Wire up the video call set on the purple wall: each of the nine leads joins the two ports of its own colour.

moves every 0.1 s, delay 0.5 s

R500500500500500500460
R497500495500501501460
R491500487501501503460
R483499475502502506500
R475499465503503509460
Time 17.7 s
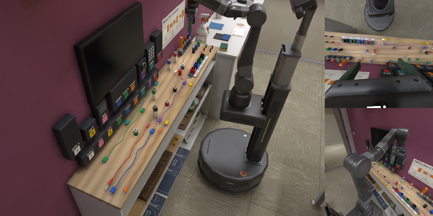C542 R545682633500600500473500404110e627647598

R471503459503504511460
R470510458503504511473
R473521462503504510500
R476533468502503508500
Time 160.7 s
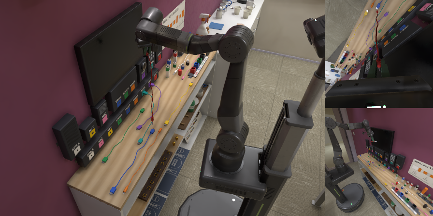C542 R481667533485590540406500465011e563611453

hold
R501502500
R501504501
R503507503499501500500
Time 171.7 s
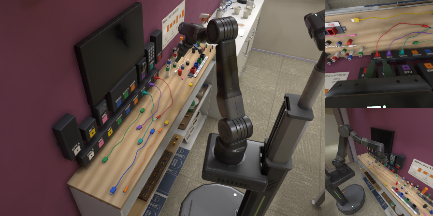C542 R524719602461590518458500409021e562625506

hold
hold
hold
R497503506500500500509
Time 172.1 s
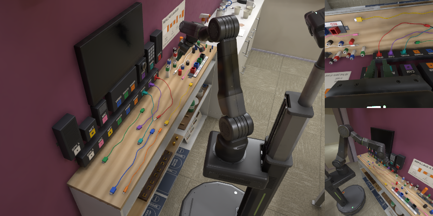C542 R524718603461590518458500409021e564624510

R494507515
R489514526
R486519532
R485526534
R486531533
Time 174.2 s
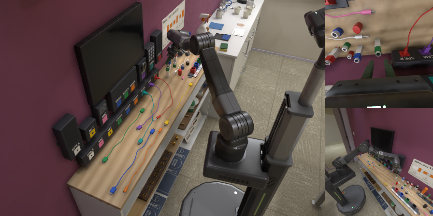C542 R509749641462591518458500409030e549661545

R500510499
R501505498
R501501498
hold
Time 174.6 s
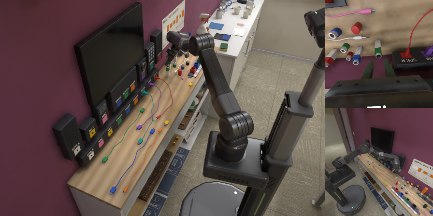C542 R509752642462591518458500409030e548663546

R501499499499500500497
hold
hold
hold
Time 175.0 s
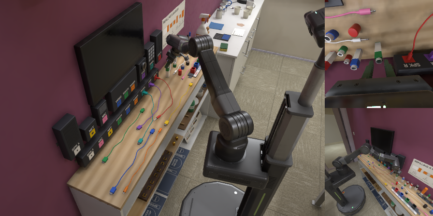C542 R508757642462591518458500409030e548665547

R500499499501500500497
hold
R500499499500500500497
hold
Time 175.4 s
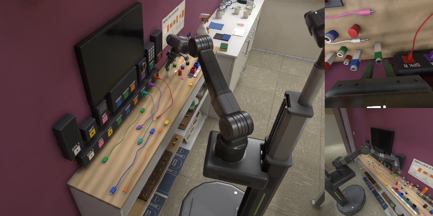C542 R508757642462591517458500409030e548666547

R501499499500500501497
R501498498
R501498498500500500497
hold
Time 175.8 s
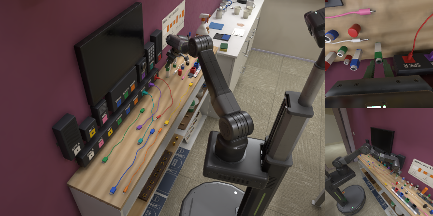C542 R508757642462591518458500409023e548666547

R501498499
R501489499
R501478499500500500497
R501465499
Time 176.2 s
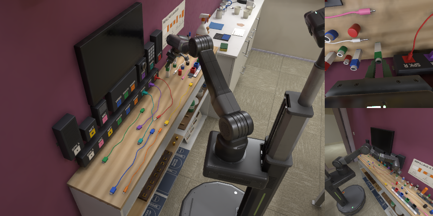C542 R508757642461591518458500409018e548666547

R500455498
R498450492
R494451485
R488463472
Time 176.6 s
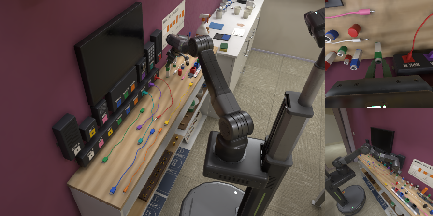C542 R508756642462591517458500409018e548665547

R482476461
R478488453
R477495451
R478499451
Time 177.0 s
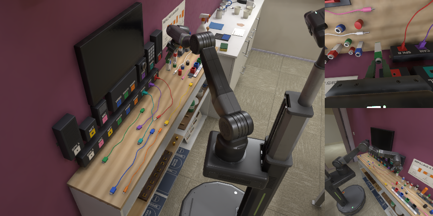C542 R508739641462591518458500409018e549658543

R478499451
R478499451
R478500452
R481505456
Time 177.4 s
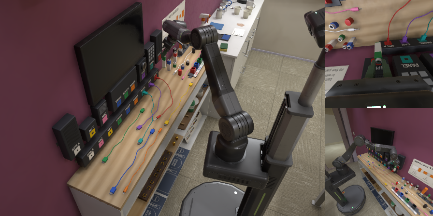C542 R501727626462591518458500409018e548644530

R484511462
R488516473
R492519483
R496523490
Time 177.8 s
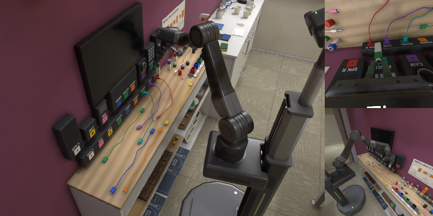C542 R491727605462591518458500409018e546634517

R499524494
R500524496
R501525498
R501524499
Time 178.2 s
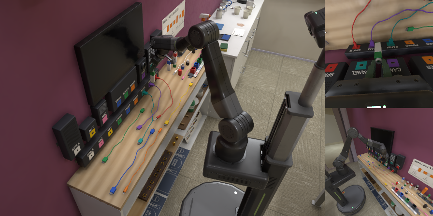C542 R483732590462591518458500409018e543631509

R501524499
R501521498
R501518499
R501512499
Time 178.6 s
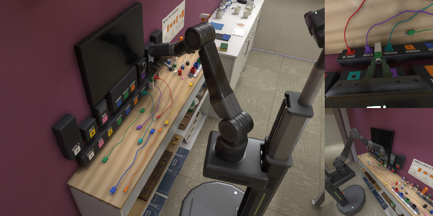C542 R482743587462591517458499409018e540633511

R500507499
R500503498
hold
R501499499
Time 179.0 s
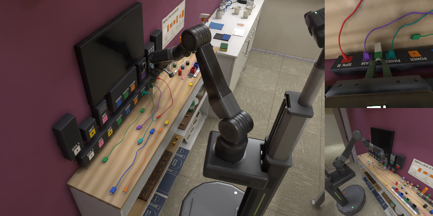C542 R482753587462591517458500409018e537638515

hold
R501499499501501500512
hold
R500498499500500500500
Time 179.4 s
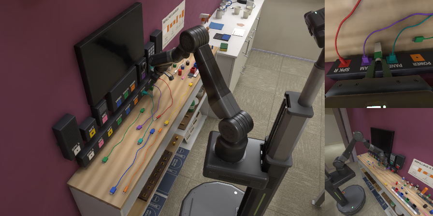C542 R482757587462591517458500409018e535640516

hold
R501499499
hold
R502497498
R504489497
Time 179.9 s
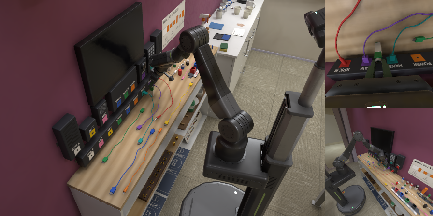C542 R482757587462591518457500410018e535640516

R508480494
R513473485500496500500
R516471475500492500497
R512481468500487500500
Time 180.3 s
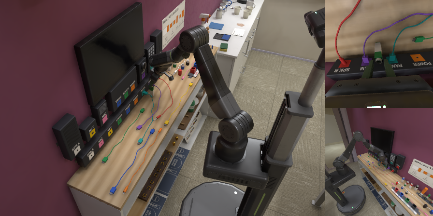C542 R482757587462591518457500410030e535640516

R507494465500483500500
R503501470500481500500
R503500476500481500500
R503500480500481500500
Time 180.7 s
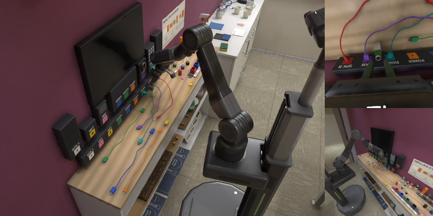C542 R485750584462591517459500409030e539635512

R503499482500481500500
R503499484500481500497
R503499484500481500497
R503500483500481500500
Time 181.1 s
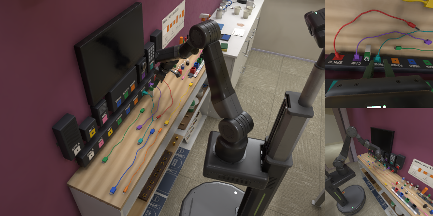C542 R488746571459591508481500402027e544629506

R503499483500481500500
R503499483500481500500
R503499483500481500500
R503500483500481500500
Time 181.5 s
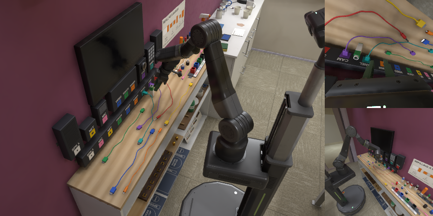C542 R489746564458591497510501400027e545628505

R504501483500482500500
R505510478500482500500
R505521473500483500500
R505532470500486499500
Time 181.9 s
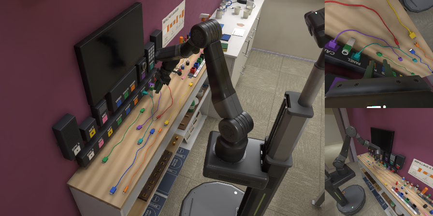C542 R490746557460591485537501407024e545628505

R505537472500490500500
R504533477500494500500
R503523484500497500500
R502511491
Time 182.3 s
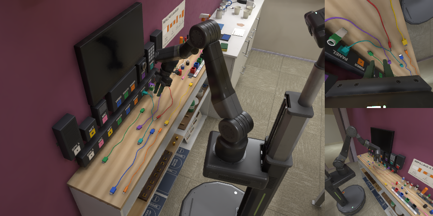C542 R492748549466591475561501421024e544629505

R501503496
hold
hold
R501507499500499500500
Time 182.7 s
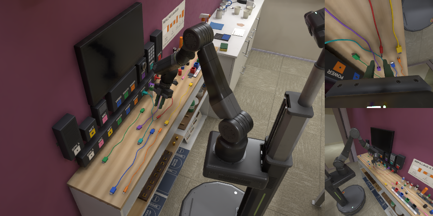C542 R493762538471591470573501432024e537633508

R502515499
R502520499
R502519499500500500500
R502518499
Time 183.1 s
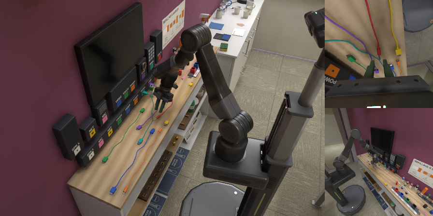C542 R494766536471591469574500433024e536634508

R501515499
R500508499
R500502499
hold
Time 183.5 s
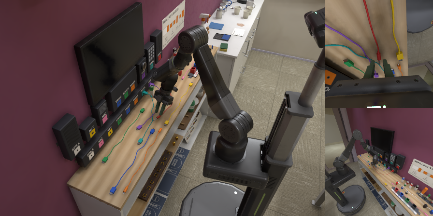C542 R494772536472591469575500433024e533637511

R501499499500500500476
R501499499
hold
hold
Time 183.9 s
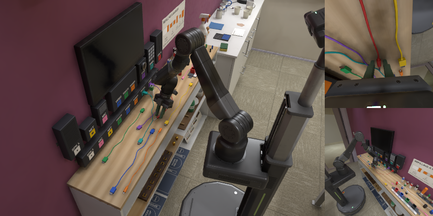C542 R494778536472591469575500433024e530642515

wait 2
R501497499
R501489499
R501478499
R501464500500501500500
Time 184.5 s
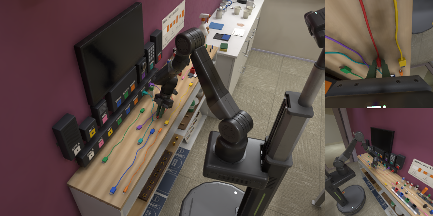C542 R494778536472591468575500433011e530642515

R501453502500504500500
R503447507500509500500
R504447512500514500500
R505448517500517500500
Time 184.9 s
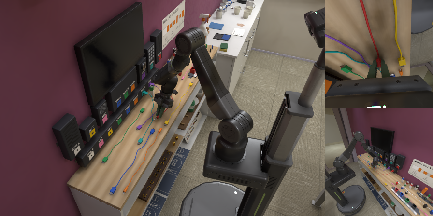C542 R494776536472591469575500433011e531640514

R506450522500518500500
R509454529500518500500
R511458534500518500500
R511460537500519500500
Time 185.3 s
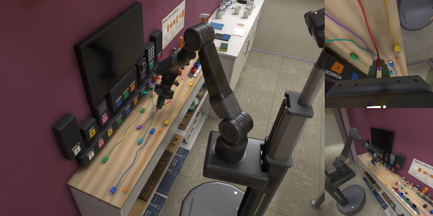C542 R495758538470591471570500428011e540630505

R512462538500519500500
R513466541500518500500
R514471545501518500500
R516477548501517500500
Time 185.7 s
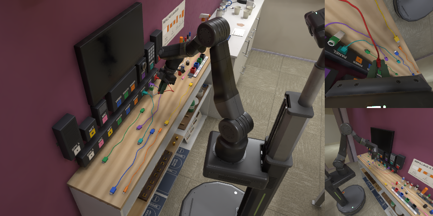C542 R497736548463591479549500413011e552622497

R517483550500516500500
R517489551500515500500
R517493552501515500500
R517494552501514500500
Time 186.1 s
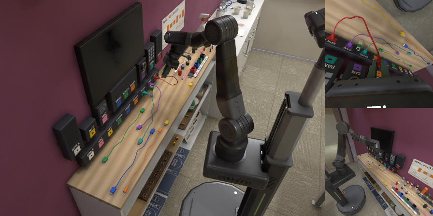C542 R502722562459591489526500403011e559620496

R517495552501514500500
R514500552501515500500
R509509550500515501500
R499523543500513501500
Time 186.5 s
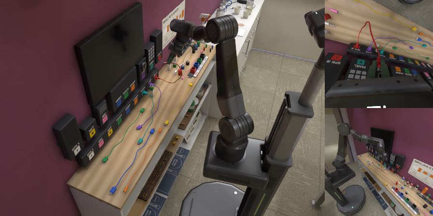C542 R510713587458591500499499400011e560623504

R490535534501511500500
R483540524501509500500
R483538516501507500500
R487531509
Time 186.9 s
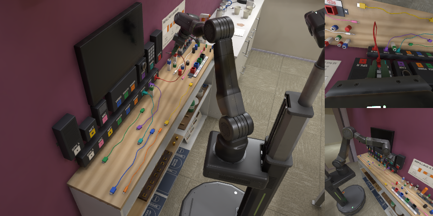C542 R517711610459591509477500403011e560630517

R491523504
R496512501
hold
hold
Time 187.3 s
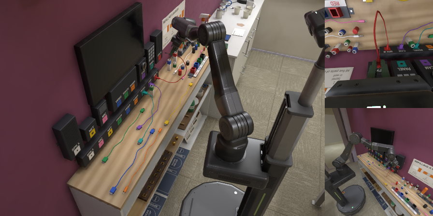C542 R513725626461591516461499408011e555641530

hold
hold
R497499500500501501500
R494499501
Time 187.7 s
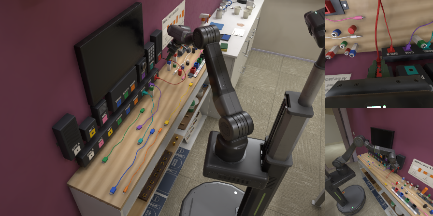C542 R509736629462591518458500409011e551647534

R494499501501501501500
R496499501
R497498501
R496499501
R495499501
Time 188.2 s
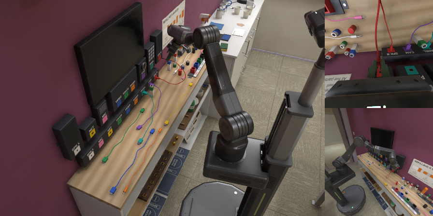C542 R509735629461590518458500409011e551647534

R493499502
R492498503
R490499504
R487499505
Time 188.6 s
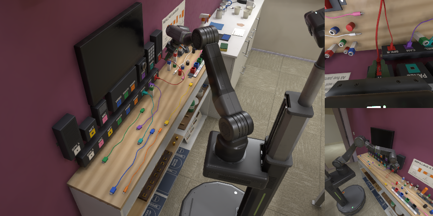C542 R506736630461590519457500410011e550648535

R484499506
R484499507
R483499507
R487499505
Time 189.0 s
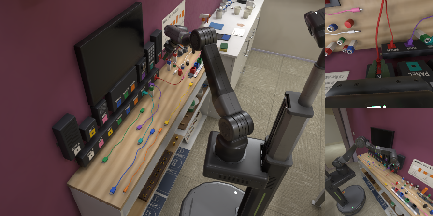C542 R503736632461590519457500410011e548650536

R489499505
R494499503
R498499501
R499499500
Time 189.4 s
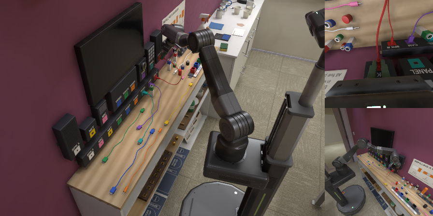C542 R499735634462591518457500410011e545654538

hold
hold
R498499499
R499499499501500501510
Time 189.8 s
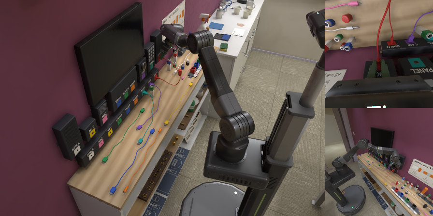C542 R499736634462591517458499409011e545655538

R500499499
hold
hold
hold
hold
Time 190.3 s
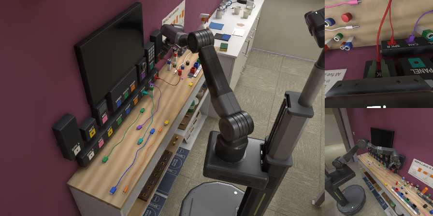C542 R499736634461590518457500410011e546653537

R502497498
R505489497
R508480493
R513474483500496500500
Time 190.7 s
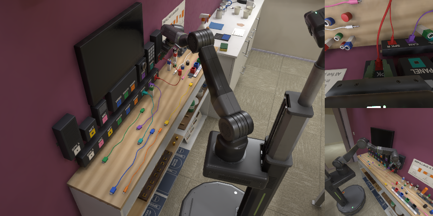C542 R499736634461590519458500409021e546653537

R515475472500492500511
R511490461500487500500
R503507452500483499500
R492516448500482499500
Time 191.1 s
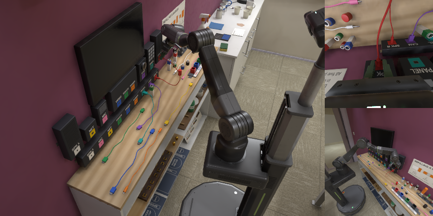C542 R499734633461590519457500410021e546652537

R485516448500482500500
R482516448500483500500
R481516448500483500500
R480516448500483500500
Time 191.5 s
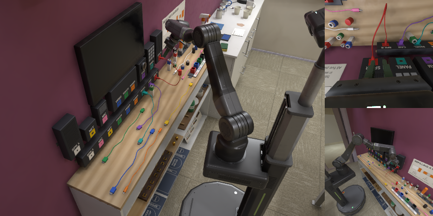C542 R504726623459590514468500405021e551642529

R480516448499483500500
R481516449500483499500
R481515449500483500500
R481515448500483500500
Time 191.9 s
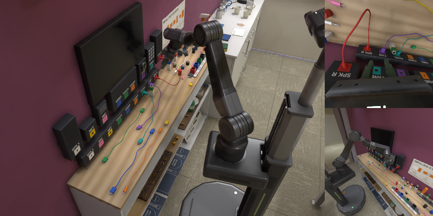C542 R499733601457590504494501400032e550635521

R481516449500484500500
R481516449500484500500
R481516449500483500500
R481516449500483500500
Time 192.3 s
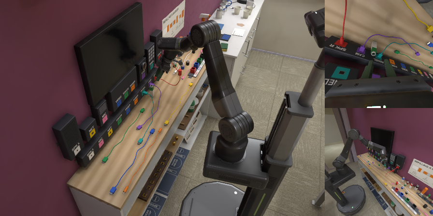C542 R490741579458590493519501402032e546632514

R481516449500483500500
R482516449500483500500
R483517449500484500500
R484519452500486500500
